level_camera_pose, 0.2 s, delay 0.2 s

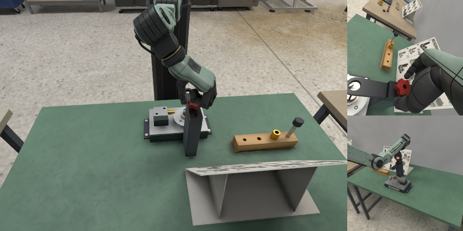R 76 422 449, 0 100 0, 96 0 -27, 34, tips 20 20 149, 19 93 150, 8 52 89, -13 48 80. Base. Camera 677, 1 73 68, 100 -2 0
R519606362500600500596500473034t500500500i500500500m500500500r500500500 B500500500

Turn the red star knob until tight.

R519606362500600501565500424031t500502500i500498500
